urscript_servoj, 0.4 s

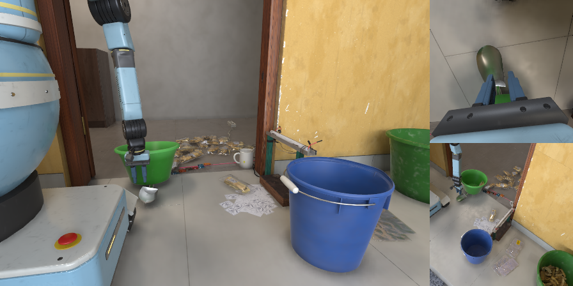R joints -75 112 -7 76 -34 -11 20, 329 408 110, 1 3 -100, -100 -2 -1, 30. Camera 494 -542 534, 16 95 -28, 99 -17 0
servoj([-1.3137, 1.9532, -0.1266, 1.3227, -0.5907, -0.1981, 0.3529])
rq_move(175)

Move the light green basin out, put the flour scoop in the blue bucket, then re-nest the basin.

servoj([-1.3053, 1.9685, -0.1217, 1.2991, -0.5989, -0.1915, 0.3481])
